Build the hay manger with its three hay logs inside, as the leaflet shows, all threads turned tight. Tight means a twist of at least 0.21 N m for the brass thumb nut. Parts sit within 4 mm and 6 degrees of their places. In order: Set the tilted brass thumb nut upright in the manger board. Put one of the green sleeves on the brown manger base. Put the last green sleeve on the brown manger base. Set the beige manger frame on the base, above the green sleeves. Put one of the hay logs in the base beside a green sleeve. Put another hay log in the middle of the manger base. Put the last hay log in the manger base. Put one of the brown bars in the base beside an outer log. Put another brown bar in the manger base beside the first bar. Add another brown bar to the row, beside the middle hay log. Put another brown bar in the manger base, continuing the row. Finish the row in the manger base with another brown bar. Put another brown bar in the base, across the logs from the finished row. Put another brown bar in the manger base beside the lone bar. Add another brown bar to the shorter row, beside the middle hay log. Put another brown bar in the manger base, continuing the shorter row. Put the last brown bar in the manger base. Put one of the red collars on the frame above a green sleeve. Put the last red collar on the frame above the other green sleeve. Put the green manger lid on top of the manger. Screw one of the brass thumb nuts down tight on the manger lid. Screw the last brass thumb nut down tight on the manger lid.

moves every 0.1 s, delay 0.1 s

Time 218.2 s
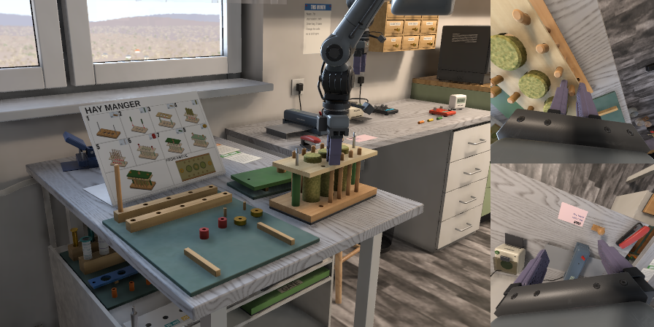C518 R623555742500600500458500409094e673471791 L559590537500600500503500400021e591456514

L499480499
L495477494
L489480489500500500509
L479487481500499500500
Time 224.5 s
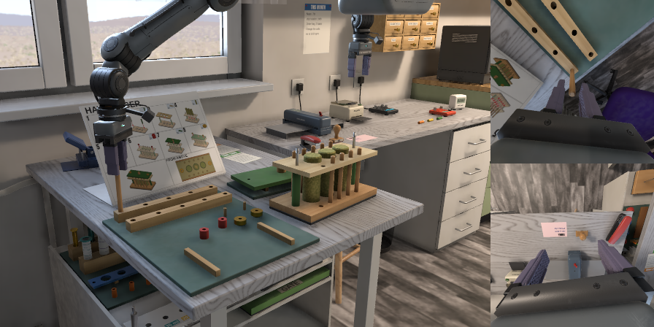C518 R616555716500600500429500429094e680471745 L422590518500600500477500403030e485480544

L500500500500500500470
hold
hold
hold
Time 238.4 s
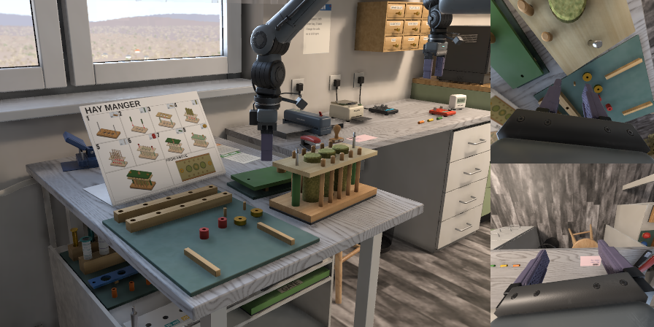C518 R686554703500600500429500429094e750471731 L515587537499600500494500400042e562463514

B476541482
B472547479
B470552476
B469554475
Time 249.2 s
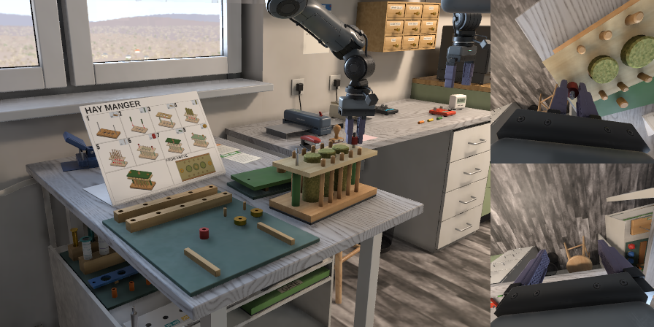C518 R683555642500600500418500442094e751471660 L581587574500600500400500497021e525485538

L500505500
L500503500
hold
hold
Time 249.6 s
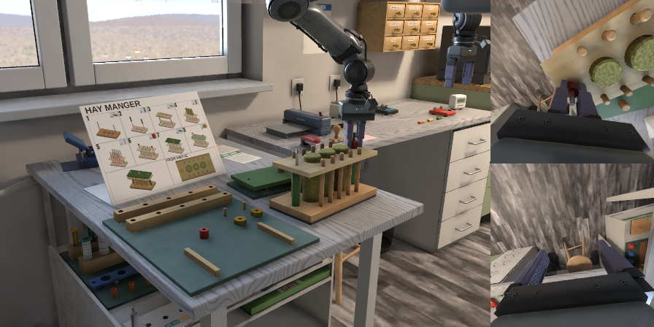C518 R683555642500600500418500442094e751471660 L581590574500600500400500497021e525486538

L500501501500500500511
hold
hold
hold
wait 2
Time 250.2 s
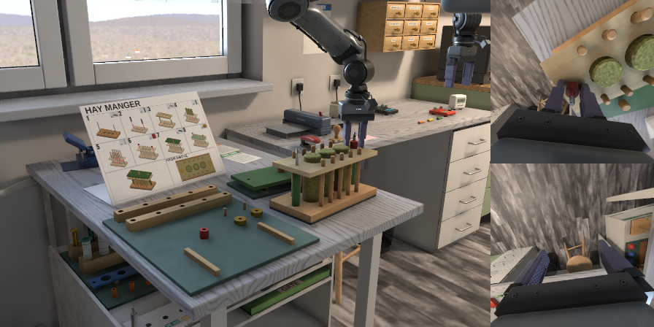C518 R683555642500600500418500442094e751471660 L581590574500600500400500497032e525486538

L500499500
hold
hold
hold
L500489500
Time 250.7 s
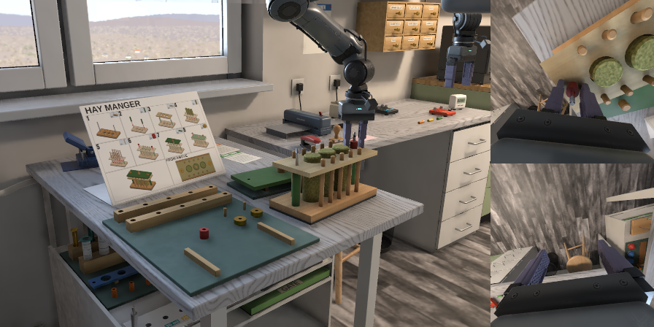C518 R683555642500600500418500442094e751471660 L581590574500600500400500497032e525486538

L500477500
L499470499
L497469498
L493476494500499500500
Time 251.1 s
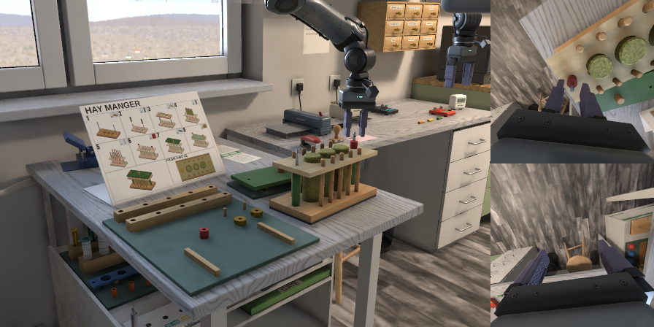C518 R683555642500600500418500442094e751470660 L581579574500600501400500497032e524482537

L486487488499497500510
L475495479499494500500e492486464
L465499472500492500500e493484445
L459500466500491500500e498483435
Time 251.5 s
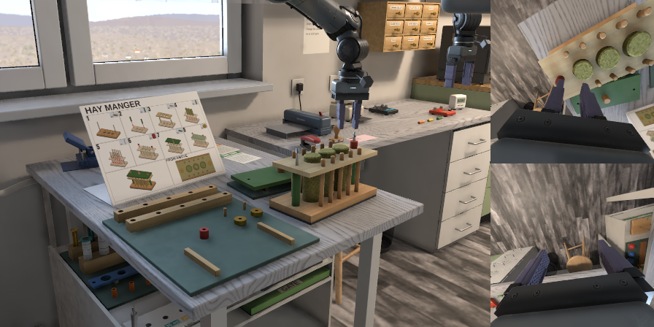C518 R683555643500600500418500442094e751471660 L572574568500600500400500490032e521476528

L457501465500491500500
L457501466500491500500
L457500465500491500500
L457500465500490500500
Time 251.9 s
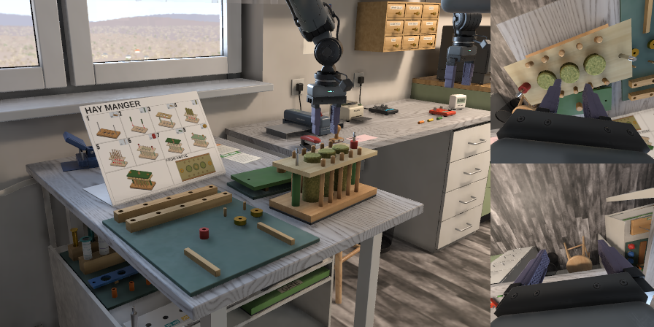C518 R683555642500600500418500442094e751470660 L553574553500600500403500477042e521469499

L457500465500490501500
L458500466500491501500
L457500466500491500500
L457502466500490500500
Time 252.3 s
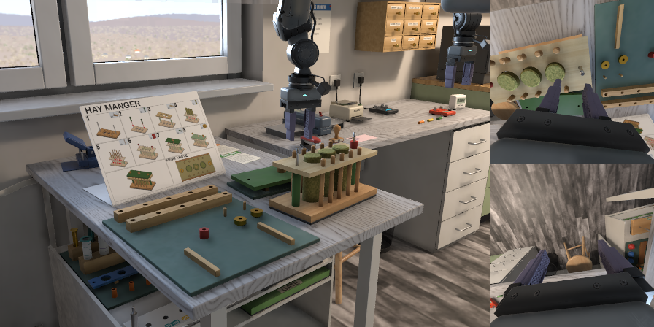C518 R683555642500600500418500442094e751470660 L534574538500600500407500463042e529463479

L458506465500490500500
L459512467500491500500
L460518468500492501500
L461522469500492501500
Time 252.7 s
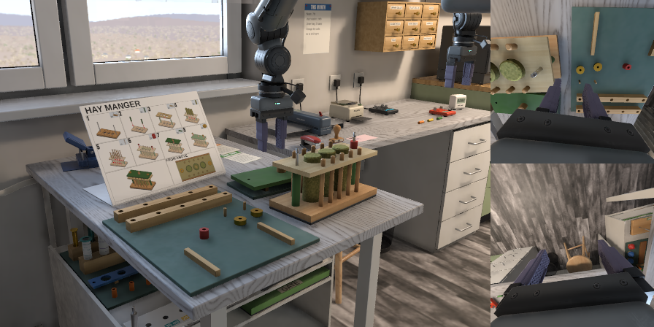C518 R683555642500600500418500442094e751470660 L517577525500600500413500451042e534459471

L462523469500491500500
L461524469500491500500
L461524469500492501500
L462523470500492501500
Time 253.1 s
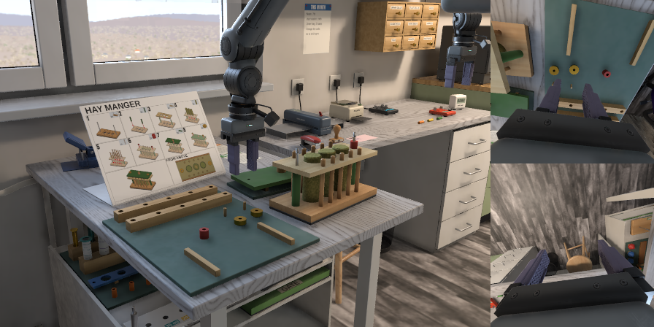C518 R683555642500600500418500442094e751470660 L497589509500600500421500439042e532462474

L464522471500492500500
L470518477500492500500e490514520
L478515482500492501500e492512517
L482516487500495501500e495512517
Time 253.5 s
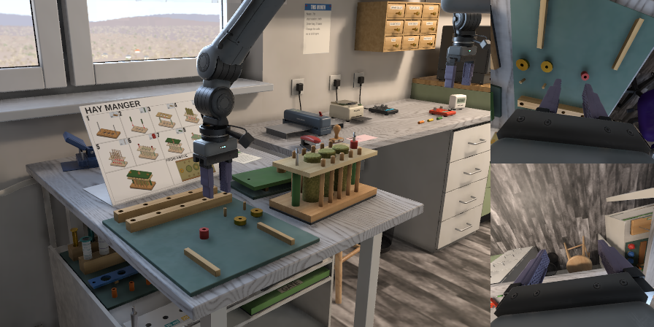C518 R683555642500600500418500442094e751471660 L483598498500600501429501430042e528468482

L486519488
L489522492
L493524494
L497521496
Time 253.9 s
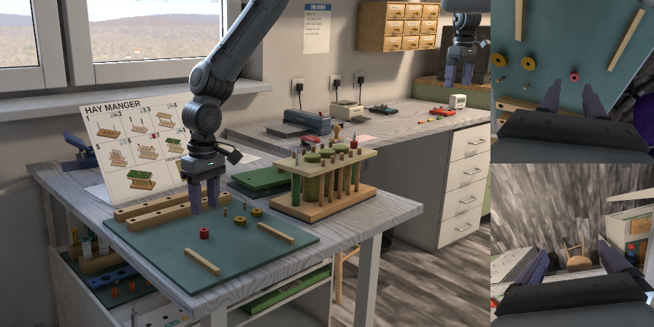C518 R683555642500600500418500442094e751470660 L477607494500600500431500428042e526475490

L499515499
L499507500
L499502500
L500500500
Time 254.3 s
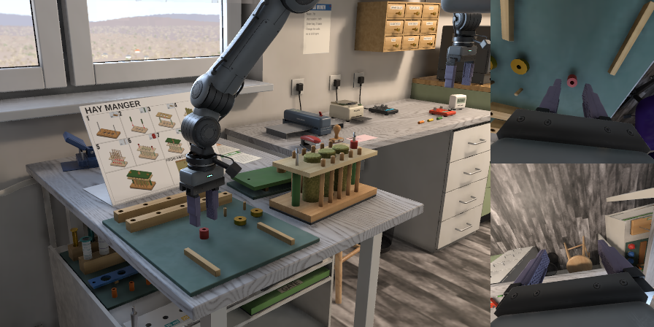C518 R683555642500600500418500442094e751470660 L477612493500600500431500428042e526482495

hold
hold
hold
L500507500
L500514500
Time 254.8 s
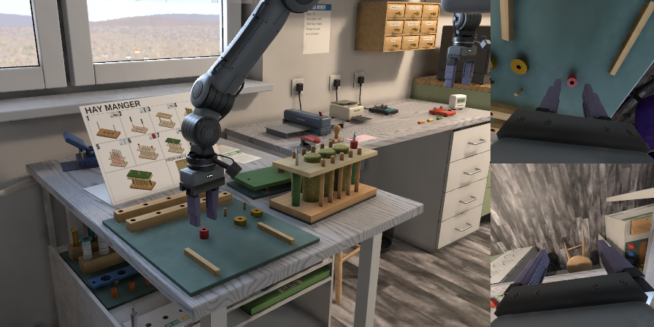C518 R683555642500600500418500442094e751470660 L476612493500600500431500428042e526482495

L501518501
L501517501
L500514499
L500510499
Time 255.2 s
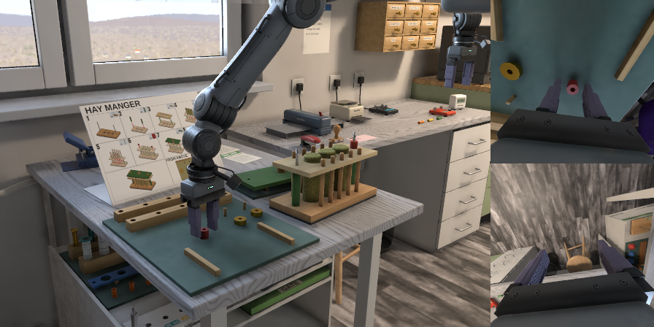C518 R683555642500600500418500442094e751470660 L477620493500600500431500428042e528490499

L499505500
hold
hold
L500500500500499500470
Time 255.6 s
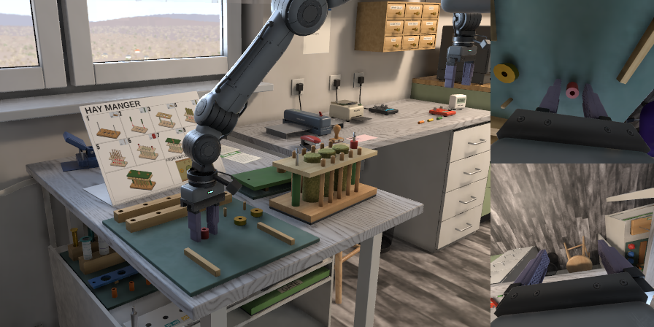C518 R683555642500600500418500442094e751470660 L477622493500600500431500428042e529494500

hold
hold
hold
hold
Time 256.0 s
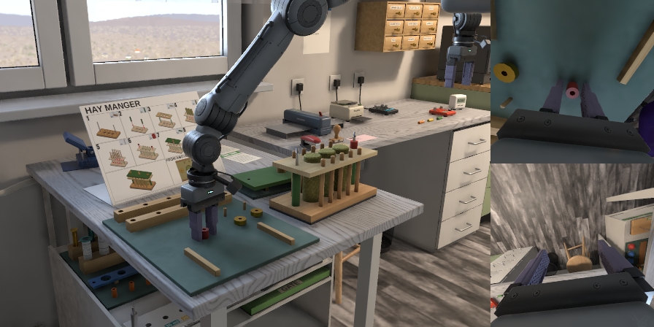C518 R683555642500600500418500442094e751470660 L477622493500600500432500427028e529494500

hold
hold
hold
L500489499
L500477500
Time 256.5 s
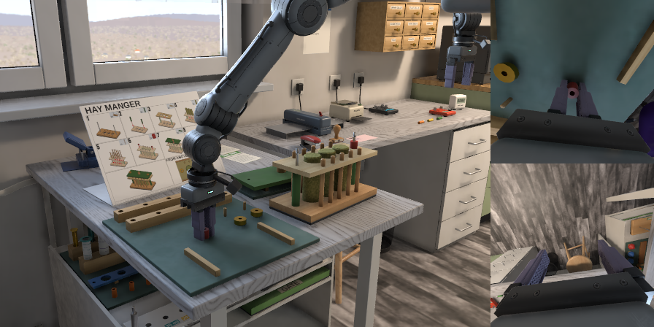C518 R683555642500600500418500442094e751470660 L477621493500600500432500427021e529494500

L502465502
L509459506
L519460512
L528465518
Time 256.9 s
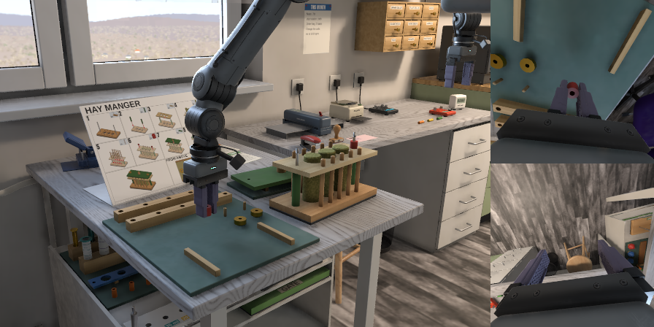C518 R683555642500600500418500442094e751470660 L479605495499600500432500427021e526477491

L534471523
L536474526501500500500
L537475527
L538476526501500499500
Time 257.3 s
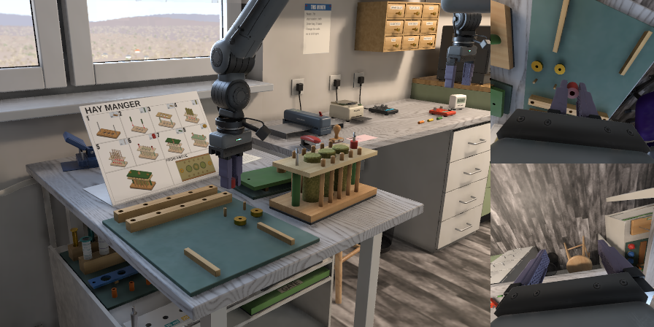C518 R683555642500600500418500442094e751470660 L494592505499600501432500427021e530464477

L537476526
L537476526501500499500
L537476526501500500500e510494488
L537476526501500500500e510496489
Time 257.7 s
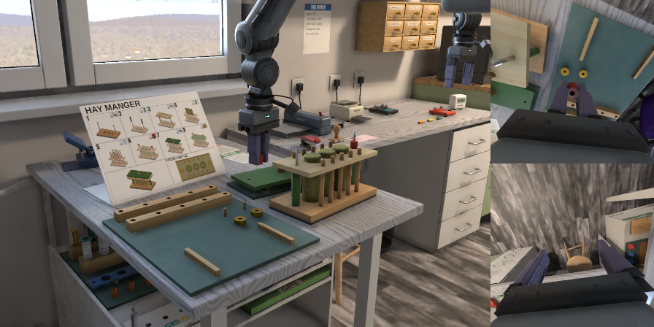C518 R683555642500600500418500442094e751470660 L511581516499600502432501427021e535459469

L537476526
L535477525501500499500
L531481522
L525485517501500500500
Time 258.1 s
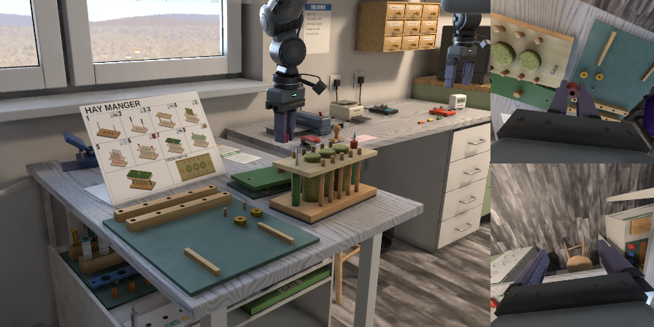C518 R683555642500600500418500442094e751471660 L527571527499600504432502427021e538457466

L518493513
L513502509
L507508505
L502510502
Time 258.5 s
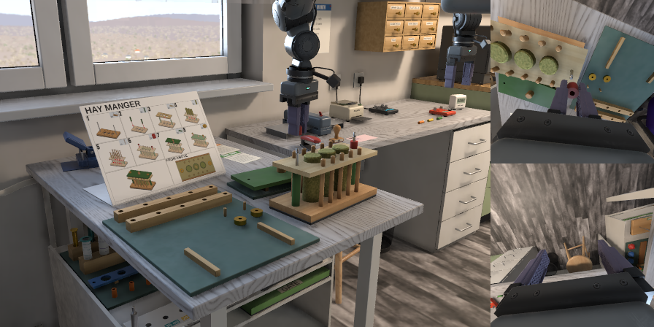C518 R683555642500600500418500442094e751471660 L534569532499600504432502427021e536458467

L500507500
hold
hold
hold
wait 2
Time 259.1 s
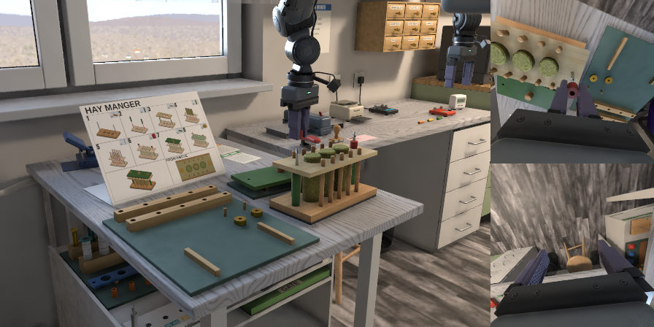C518 R683555642500600500418500442094e751471660 L535572532499600505432503427021e535458469

hold
L500506500
L500511500
L501512500500501499500
L500511501
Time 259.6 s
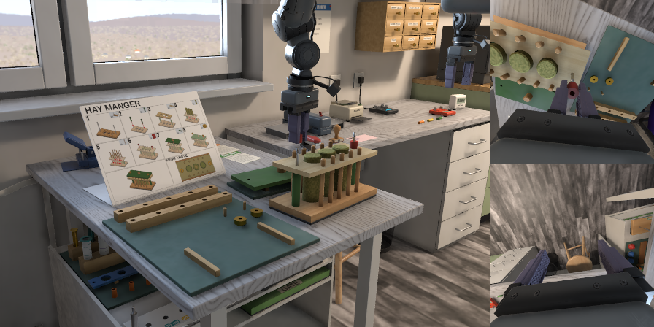C518 R683555642500600500418500442094e751471660 L535575532499600504432503427021e534459470

L500509500
L500507500
L500506500
L500506500
